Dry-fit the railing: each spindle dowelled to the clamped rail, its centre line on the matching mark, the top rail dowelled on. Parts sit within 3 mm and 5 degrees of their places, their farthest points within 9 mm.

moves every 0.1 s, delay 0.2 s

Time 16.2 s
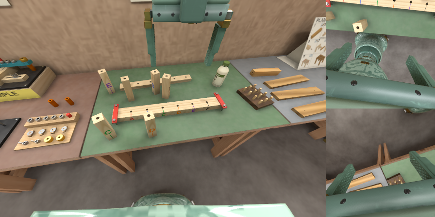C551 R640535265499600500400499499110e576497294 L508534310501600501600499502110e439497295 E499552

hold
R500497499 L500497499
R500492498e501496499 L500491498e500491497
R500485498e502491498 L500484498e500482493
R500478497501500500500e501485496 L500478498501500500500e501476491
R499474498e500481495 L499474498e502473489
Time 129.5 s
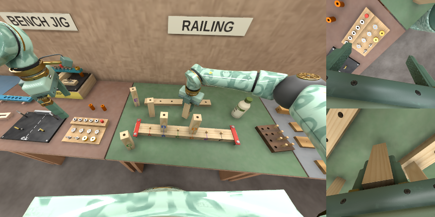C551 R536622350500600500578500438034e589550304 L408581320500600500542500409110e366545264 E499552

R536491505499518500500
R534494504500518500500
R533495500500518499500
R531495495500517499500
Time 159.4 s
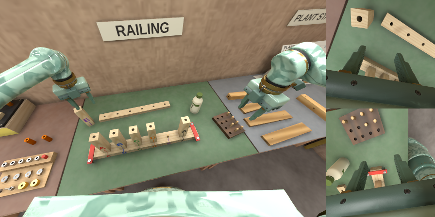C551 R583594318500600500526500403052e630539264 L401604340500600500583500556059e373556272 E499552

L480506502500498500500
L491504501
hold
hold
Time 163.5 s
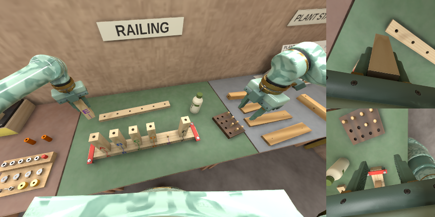C551 R583594318500600500526500403052e630539264 L406606338499600500583500556035e374556274 E499552

L551478491499505500500
L551478491500505499500
L551478491500505499500
L550478491500506500500e524489526
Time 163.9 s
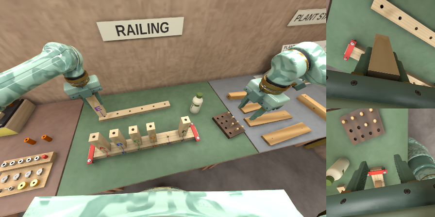C551 R583594318500600500526500403052e630539264 L428596334499600500587501549035e380551283 E499552

L550478491500506500500e527489526
L551479491500505499500
L551481490499505499500
L551484490500506500500
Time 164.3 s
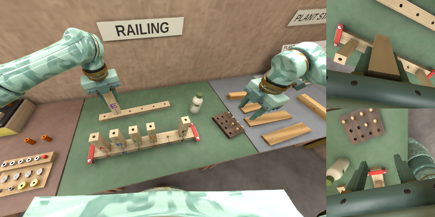C551 R583594318500600500526500403052e630539264 L450586330499600500591501542035e391546294 E499552

L552487490500506500500e539490522
L553491490500505499500
L554496491500505499500
L553502491500505499500e545500514
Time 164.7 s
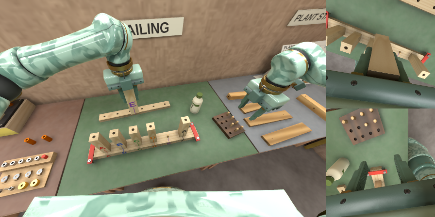C551 R583594318500600500526500403052e630539264 L473580325499600500594501534035e408540304 E499552

L549514491501505499500e543513510
L543527492501505499500e538523506
L531539494500504499500e528533501
L520548495500504499500e518541496
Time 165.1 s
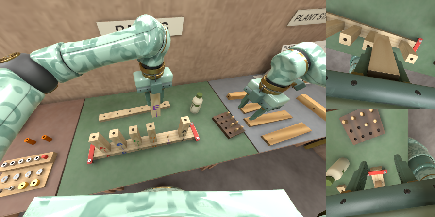C551 R583594318500600500526500403052e630539264 L495584321499600500596501527035e427544308 E499552

L510551497501504499500e509543492
L503547499501503499500e503539490
L500537499500502500500e501531491
L499525499500501500500
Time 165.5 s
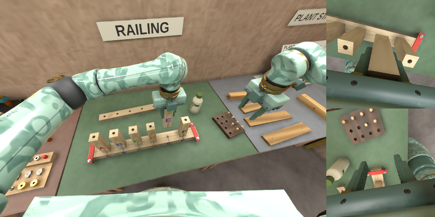C551 R583594318500600500526500403052e630539264 L504604320500600500598500521035e433561306 E499552

L499513500
L499504500
hold
hold
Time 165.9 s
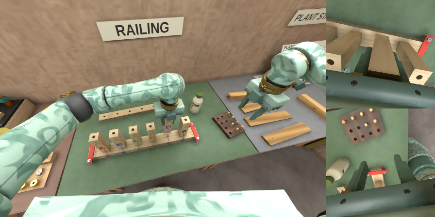C551 R583594318500600500526500403052e630539264 L504613320500600500598500520035e433566304 E499552

hold
hold
L499499500
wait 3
L501502493
L503505488
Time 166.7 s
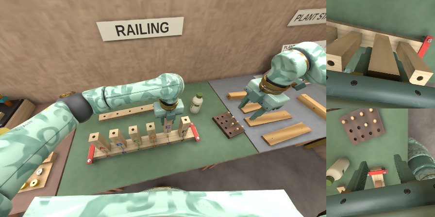C551 R583594318500600500526500403052e630539264 L503613320500600500598500520035e433566304 E499552

L504509488
L503512490500499500500
L501513495
L500513498
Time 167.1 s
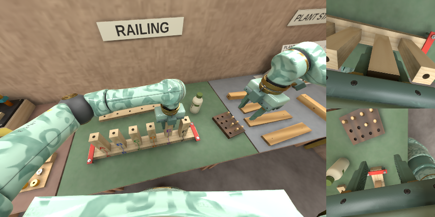C551 R583594318500600500526500403052e630539264 L505617315500600500598500520035e433569303 E499552

L499513499
L499515499
L499519499
L499521499
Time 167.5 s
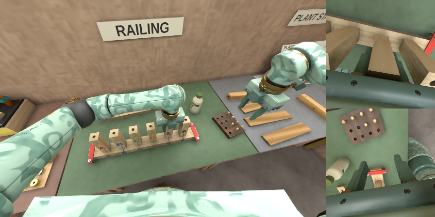C551 R583594319500600500526500403052e630539264 L505621315500600501598500521035e433571302 E499552

L498522499e500517491
L498521499
L498521498
L499521499
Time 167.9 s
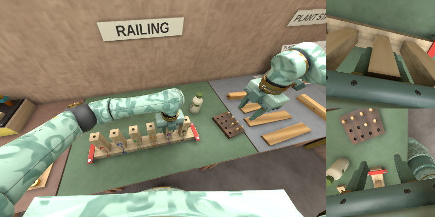C551 R583594319500600500526500403052e630539264 L505625316500600501598499521035e434575300 E499552

L499518499
L499516499
hold
hold
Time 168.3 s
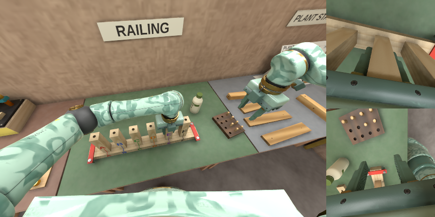C551 R583594319500600500526500403052e630539264 L505627316500600501598500521035e434576300 E499552

L499508499
L499501499499500501518
L499500499
hold
L499500499
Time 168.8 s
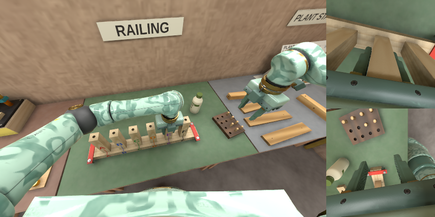C551 R583594318500600500526500403052e630539263 L505627315500600500598500521053e433575299 E499552

L499498499
L499491500
L500481500
L500467500
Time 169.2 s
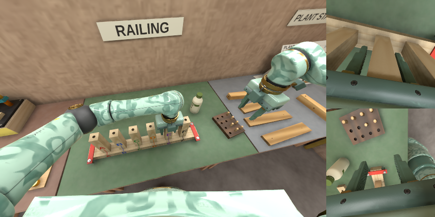C551 R583594318500600500526500403052e630539264 L504626315499600500598501521053e433574300 E499552

L500456502500501500500e499471513
L498451508500502500500e498468512
L495453515500504500500e497467510
L489466530500507500500e496478506
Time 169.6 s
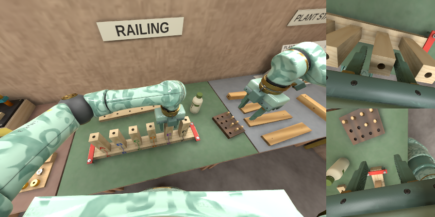C551 R583594318500600500526500403052e630539264 L504611315500600500598500520053e433562305 E499552

L484481544499510500500e497492502
L481493551499512500500
L479497552500512500500
L473499548501513500500
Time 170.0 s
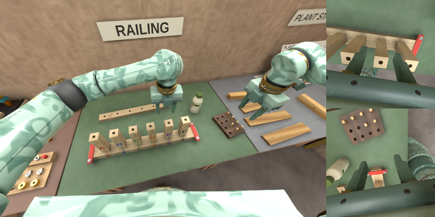C551 R583594318500600500526500403052e630539264 L499598330500600499600500508053e432557307 E499552

L465499540501514500500
L455499524501515500500e478507496
L447499508501515500500e463509492
L446498490501515500500e453508488
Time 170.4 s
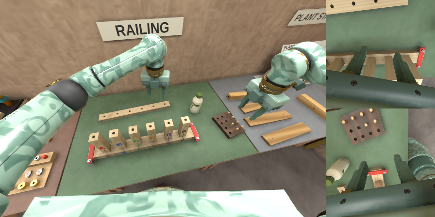C551 R583594318500600500526500403052e630539264 L486597349500600499599500488053e427558306 E499552

L448497479500515501500e449506484
L451498473500515501500
L452498471499515500500
L452498470499515500500
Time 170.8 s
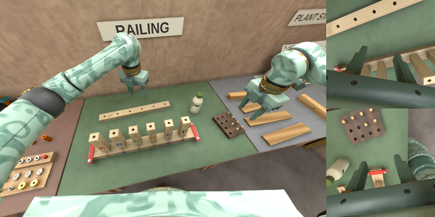C551 R583594318500600500526500403052e630539264 L463596345500600501594500465053e406561299 E499552

L451498470499515500500e457502469
L451498469499515501500e460502466
L452498470499514501500e462500463
L452498471499513500500e464498461
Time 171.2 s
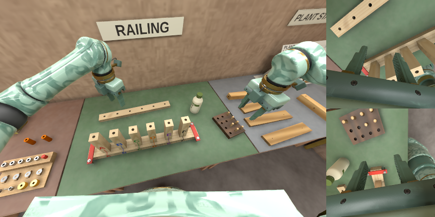C551 R583594318500600500526500403052e630539264 L442595333500600501583500445053e386562285 E499552

L452498471498512500500e466496458
L454498472499510501500e471494458
L458498474499509501500
L469499480499506500500
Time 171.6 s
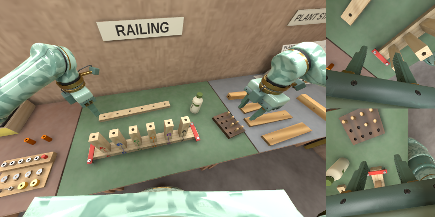C551 R583594318500600500526500403052e630539264 L421594321500600501571500430053e371560267 E499552

L479499487499503500500
L489500493499502500500
hold
hold
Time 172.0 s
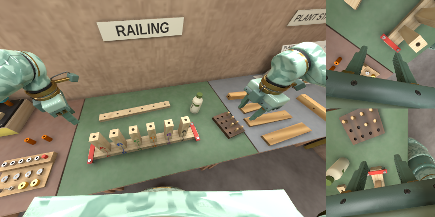C551 R583594318500600500526500403052e630539264 L408593313500600500565500424053e366557257 E499552

hold
hold
B500500501
B498504510
B495510527
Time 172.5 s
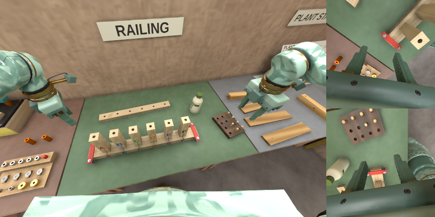C551 R583594318500600500526500403052e630539264 L408594313500600500565500424053e366557257 E499552

B491517544
B488521556
B487523561
B488521558
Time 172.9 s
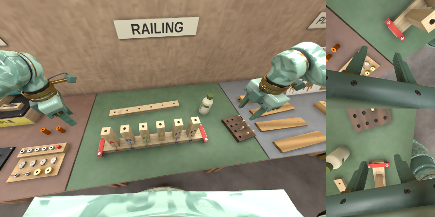C551 R583594318500600500526500403052e630539263 L408594313500600500565500424053e366557257 E499552

B490517548
B493512534
B497506516
hold
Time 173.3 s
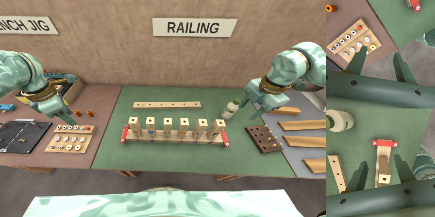C551 R583594319500600500526500403052e630539264 L408594313500600500565500424053e366557257 E499552

hold
L501499500
hold
hold
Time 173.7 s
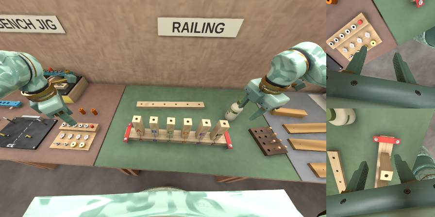C551 R583594318500600500526500403052e629539264 L408593313500600500565500424053e365557257 E499552

hold
hold
R506503498500500500497
R513507497500500500491
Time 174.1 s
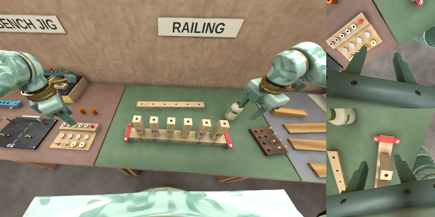C551 R583594318500600500526500403052e630539264 L408594313500600500565500424053e365557257 E499552

R523514495
R532519493500500500493
R538522492
R541524491500500500492
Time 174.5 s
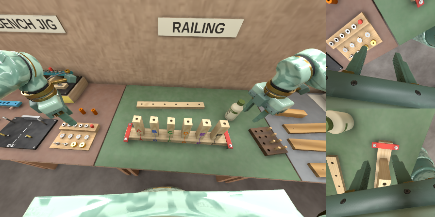C551 R592600316500600500526500403036e632540257 L408594313500600500565500424053e366557257 E499552

R541525491
R541525491501500499493
R542525491
R542524491500500500500
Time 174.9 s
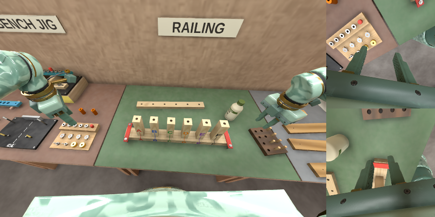C551 R610611313500600500526500404021e635541247 L408594313500600500565500424053e366557257 E499552

R542525491
R540526492
R537526492
R532524493
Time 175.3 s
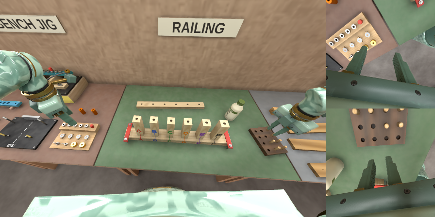C551 R628622309499600500526500404021e635541242 L408594313500600500565500424053e365557257 E499552

R522520495
R511514497
R504507499
hold
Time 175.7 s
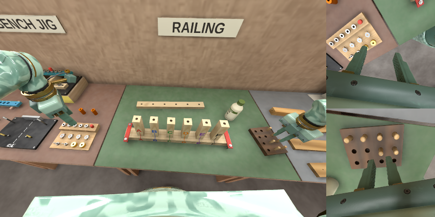C551 R639631307499600500526500404021e635542243 L408593313500600500565500424053e365557257 E499552

hold
hold
R500506500
R500513500
R500516500
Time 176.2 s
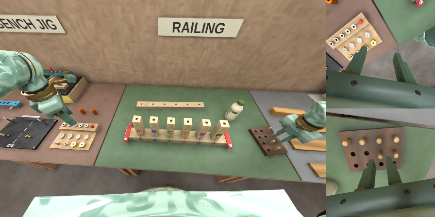C551 R639632307500600500526500404021e635543243 L408594313500600500565500424053e366557257 E499552

R500515500
R500512500
R500510499
hold
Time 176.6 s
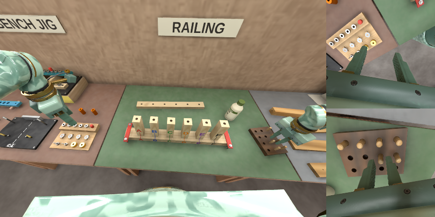C551 R639639307500600500526500404021e634545247 L408594313500600500565500424053e365557257 E499552

R500501500
hold
R500500500500500499478
hold
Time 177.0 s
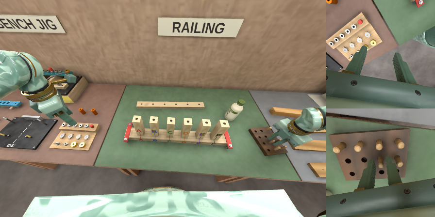C551 R639641307500600500526500403021e634546247 L408594313500600500565500424053e366557257 E499552

R500499500500500500500
hold
hold
R500500499
hold
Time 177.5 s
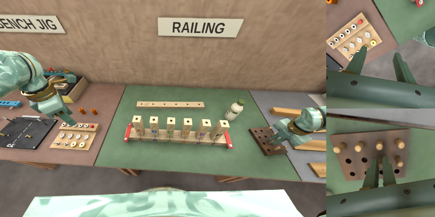C551 R639641307500600500526500403009e634546247 L408594313500600500565500424053e366557257 E499552

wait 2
R500494500
R499487500
R498478500
R495470500
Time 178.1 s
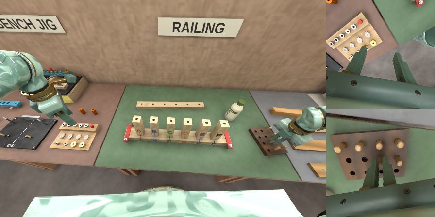C551 R639638307500600500526500403009e635545246 L408594313500600500565500424053e365557257 E499552

R481466501
R467465503
R459468504
R455472503
